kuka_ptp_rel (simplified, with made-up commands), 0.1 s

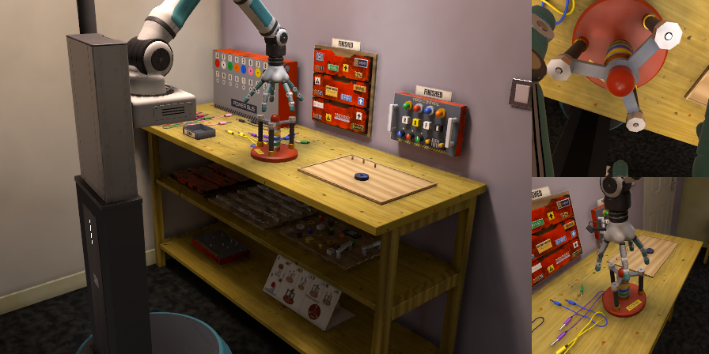R joints -14 37 95 0 48 129, 616 144 208, 0 0 -100, -41 -91 0, 158, tips 0 -90 147, 108 -35 133, 53 72 147, -53 73 146, -108 -35 134. Torso joints 837. Base. Camera -574 -1649 704, 51 79 -35, 84 -54 1

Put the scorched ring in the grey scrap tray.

PTP_REL {A1 0.13, A2 -0.32, A3 0.22, A4 0.00, A5 0.10, A6 -0.13}
GRIP(157.0)
SET_thumb({thumb_x 0.0, thumb_y 8.4, thumb_z 0.2})
SET_middle({middle_x -2.4, middle_y -3.7, middle_z 0.3})
SET_ring({ring_x 2.5, ring_y -3.6, ring_z 0.3})
